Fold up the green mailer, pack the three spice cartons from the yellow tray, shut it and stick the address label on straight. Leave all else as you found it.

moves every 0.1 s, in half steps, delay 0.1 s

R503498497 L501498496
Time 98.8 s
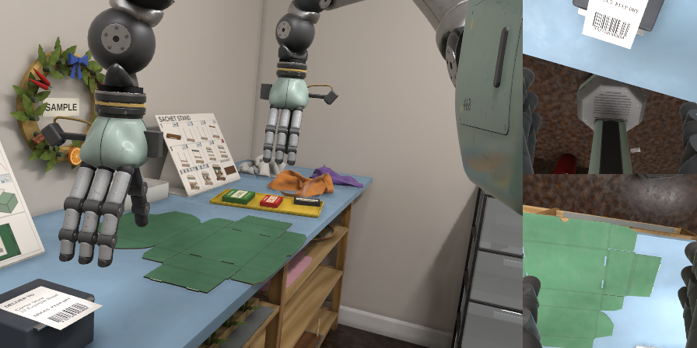C511 R514535486500600500483500401126t500425645i523574647m500574647r477574647e578436514 L458553393500600500517499599126t500576645i523426647m500426647r477426647e488458328

R503492497 L501492496
R501478498e494480498 L503478499e499484504
R501462498e494462498 L503462499e499466504
R503454497e494456498 L503454497e499458504
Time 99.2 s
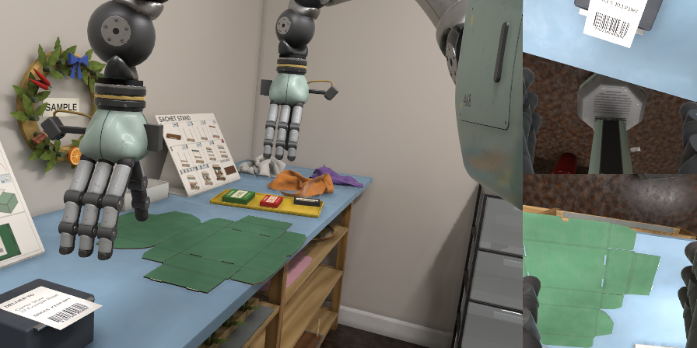C511 R514530486500600500483500401126t500425645i523574647m500574647r477574647e579432514 L458549393500600500517500599126t500576645i523426647m500426647r477426647e488453328

R503456497e494458498 L503456497e499460504
R503464497e492460499 L501464498e499464504
R503480499e491476501 L501482498e499480504
R501494498
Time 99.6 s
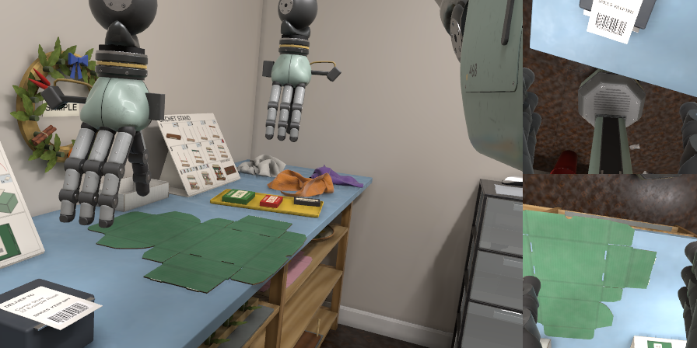C511 R514523486500600500483500401126t500425645i523574647m500574647r477574647e578424515 L458541393500600500517499599126t500576645i523426647m500426647r477426647e488446328

hold
hold
hold
hold
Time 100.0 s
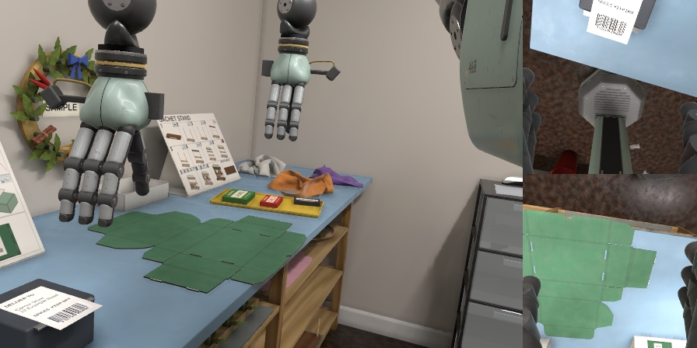C511 R514523486500600500483500401126t500425645i523574647m500574647r477574647e578424515 L458542393501600500517500599126t500576645i523426647m500426647r477426647e488446328

B500497499
B500490496
B499480492
B499470488
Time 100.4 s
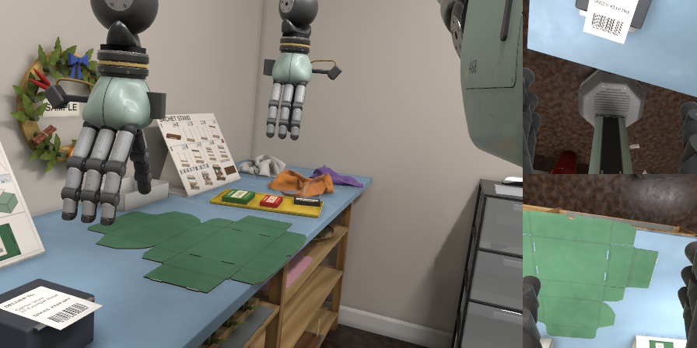C511 R515523488500600501482501402126t500425645i523574647m500574647r477574647e579424516 L458542396501600501518499598126t500576645i523426647m500426647r477426647e488446331

B499461484
B499454481
B498448479
B497443477
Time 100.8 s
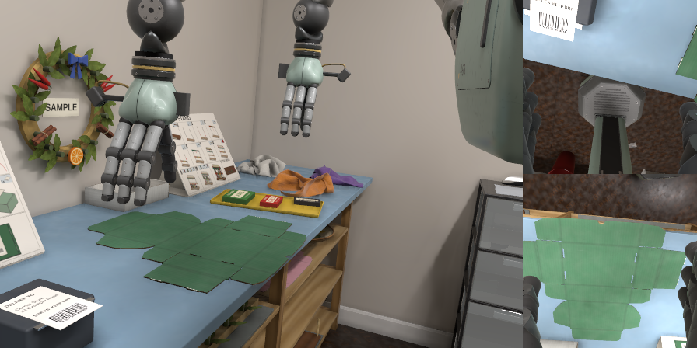C511 R526523514500600500476500403126t500425645i523574647m500574647r477574647e592424539 L464542426501600500524499597126t500576645i523426647m500426647r477426647e490446359

B497441476
B497441475
B497439474
B498441476
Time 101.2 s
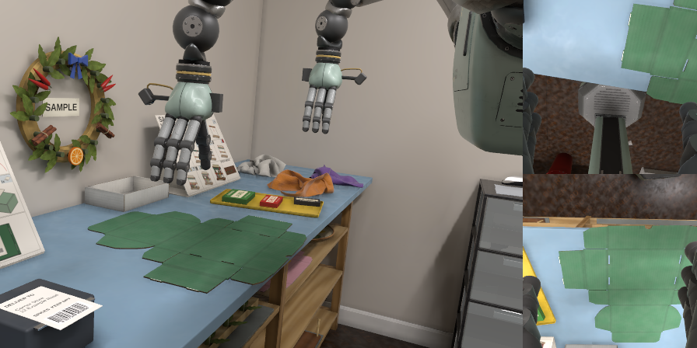C511 R542523545500600500469500405126t500425645i523574647m500574647r477574647e610424564 L474542461501600500531500595126t500576645i523426647m500426647r477426647e494446393

B498443477
B498448479
B498454481
B499461484
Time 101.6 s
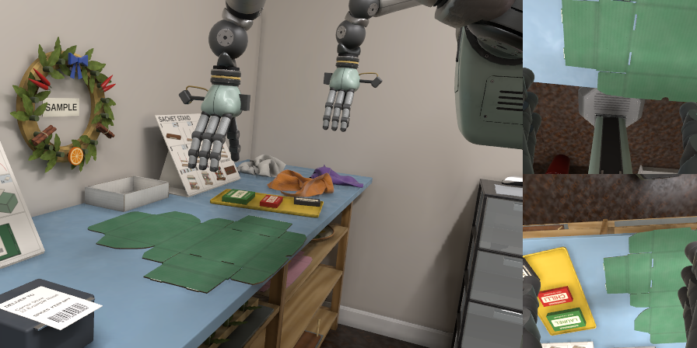C511 R557524570500600500464500407126t500425645i523574647m500574647r477574647e623424581 L484542490500600500536500593126t500576645i523426647m500426647r477426647e499446416

B499468487
B499477490
B500486494
hold
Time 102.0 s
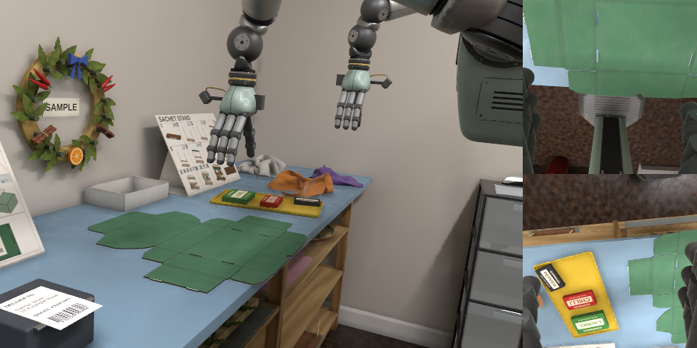C511 R566523583500600500460500408126t500425645i523574647m500574647r477574647e634424594 L490542506500600500540500592126t500576645i523426647m500426647r477426647e503446434

hold
hold
hold
hold
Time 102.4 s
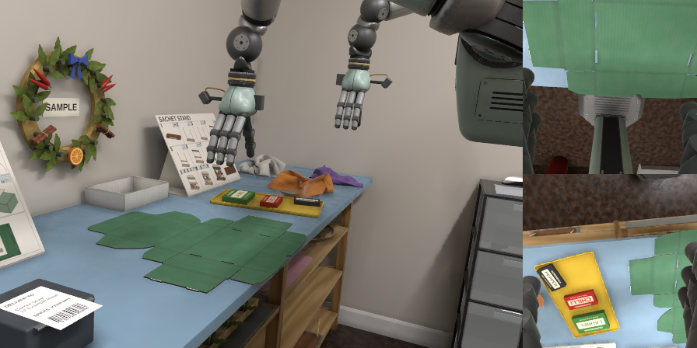C511 R566523582500600501460501408126t500425645i523574647m500574647r477574647e635424595 L489542505501600500540499592126t500576645i523426647m500426647r477426647e503446435

hold
hold
hold
hold
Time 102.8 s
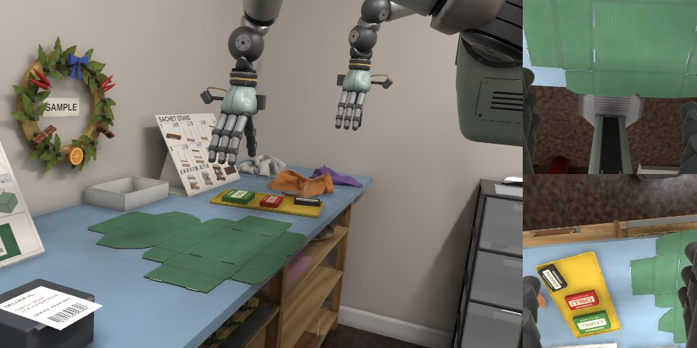C511 R566523583500600500460500408126t500425645i523574647m500574647r477574647e635424595 L490542506501600500540500592126t500576645i523426647m500426647r477426647e504446436

hold
hold
R504498500 L503498499
R505498504499502502500
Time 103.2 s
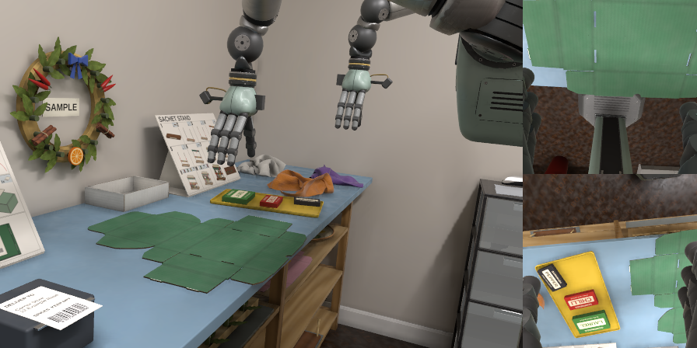C511 R566523583500600500460500408126t500425645i523574647m500574647r477574647e636424595 L490542506501600500540500592126t500576645i523426647m500426647r477426647e504446436

R506498507499506502500
R508498507499508504500
R509498510499510504500e516506502
R512500513499512504500e521506501
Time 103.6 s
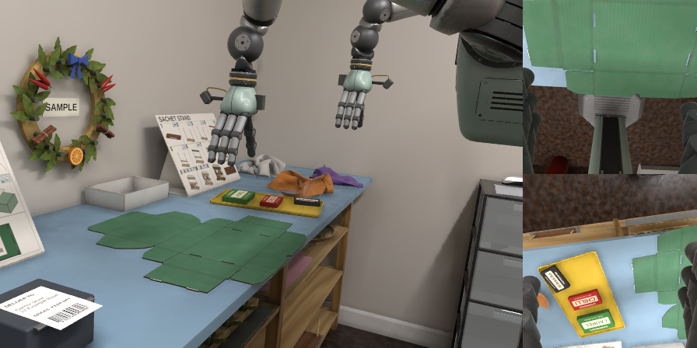C511 R567523585498600499456498410126t500425645i523574647m500574647r477574647e638426596 L490542506501600500540500592126t500576645i523426647m500426647r477426647e504446436

R513502516496514505500e526512503
R515504516495516507500e534518506
R518504515493516506500e533524508
R518508515493516508500e536528507
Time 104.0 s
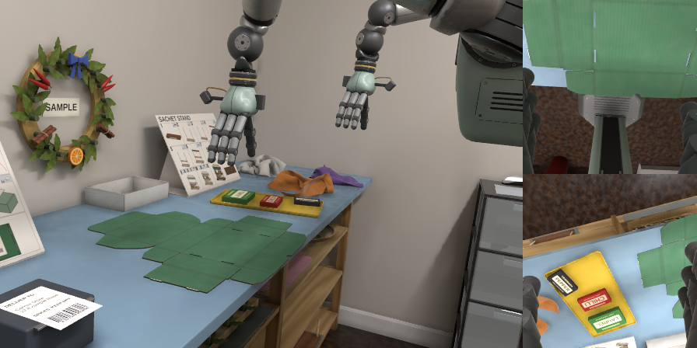C511 R570524590493600495445492417126t500425645i523574647m500574647r477574647e647431598 L490542506501600500540500592126t500576645i523426647m500426647r477426647e504446436

R517512513491518507500e533534508
R514516507491520507500e537538510
R512520502488518508500e533546510
R510524497486516508500e532550512
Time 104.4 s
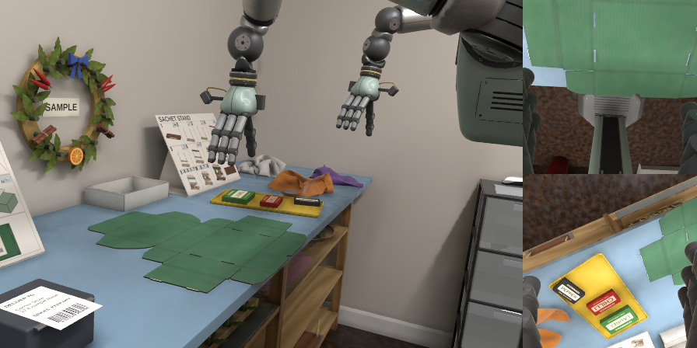C511 R573528592487599490436484425126t500425645i523574647m500574647r477574647e654437599 L490542506501600500540500592126t500576645i523426647m500426647r477426647e504446436

R505528493486516510500e528556511
R499530487484516509500e521564512
R493532478482514508500e512570513
R488534470482512508500e506572513
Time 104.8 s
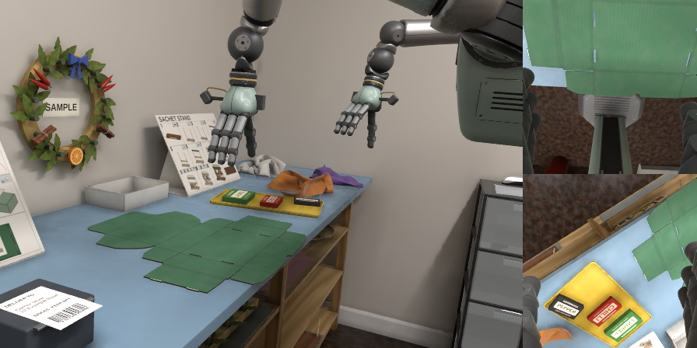C511 R572535590478595478429469437126t500425645i523574647m500574647r477574647e662453602 L490542506501600500540500592126t500576645i523426647m500426647r477426647e504446436

R480536463480508508500e501576515
R473534453481504506500e485580518
R465534446481502506500e473578515
R459530440483498504500
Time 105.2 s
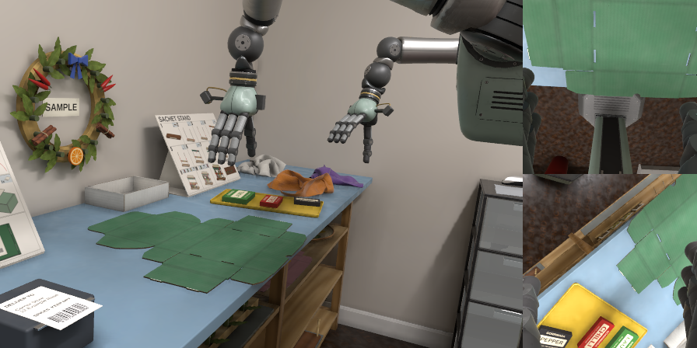C511 R567542582473590467428458445126t500425645i523574647m500574647r477574647e661465604 L490541506501600500540500592126t500576645i523426647m500426647r477426647e503446436

R457528433483496504500e458572516
R455522427486492503500e448560515
R453518425489490502500e438552513
R454514423491486501500e429542512
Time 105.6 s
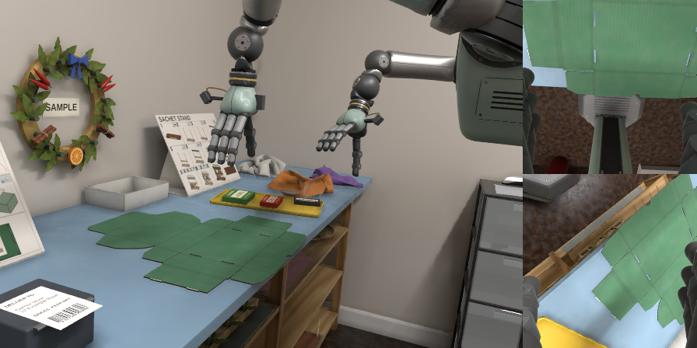C511 R558548568472585456431450448126t500425645i523574647m500574647r477574647e653479607 L490542506501600500540500592126t500576645i523426647m500426647r477426647e503446436

R456512424494484500500e424532510
R459508427496484499500e423520507
R466506430499484497500e415512505
R471506434503482497500e418504501
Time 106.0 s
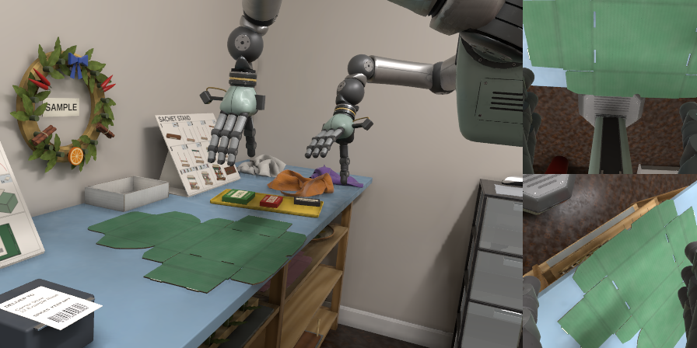C511 R548551551479583449437448442126t500425645i523574647m500574647r477574647e636486609 L490542506501600500540500592126t500576645i523426647m500426647r477426647e504446436

R475506442507482498500e417494499
R478504449510482497500e416482496
R482504457514482497500e417474493
R487506467517482496500e421464490
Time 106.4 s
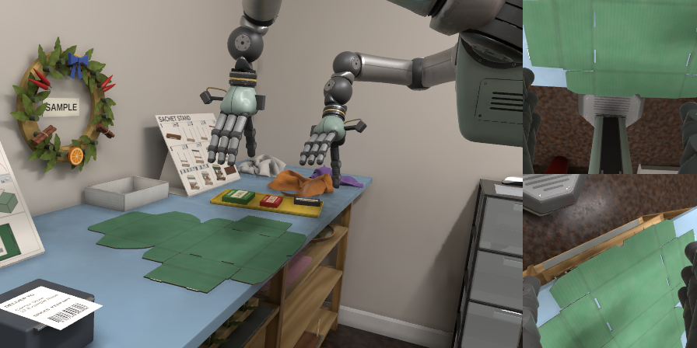C511 R543553540488586451444453431126t500425645i523574647m500574647r477574647e619485609 L490542506501600500540500592126t500576645i523426647m500426647r477426647e504446436

R489506477518484496500e426460487
R490504486520486497500e431458485
R493502495520488497500e439454481 Le500502504
R494502504522488498500e445450482
